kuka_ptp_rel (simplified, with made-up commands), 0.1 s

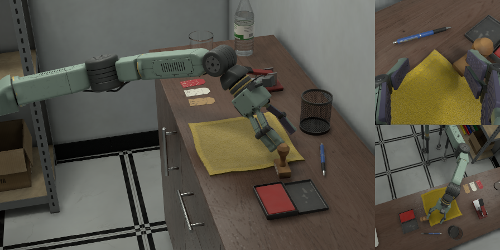R joints -4 95 73 47 92 56 0, 988 -358 876, 50 -58 -64, -69 -71 10, 84. Torso joints 477. Camera 514 -1591 1726, 16 83 -53, 98 -21 -4

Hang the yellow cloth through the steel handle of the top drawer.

PTP_REL {A1 -0.02, A2 -0.17, A3 0.06, A4 0.02, A5 0.04, A6 -0.16, A7 0.05}
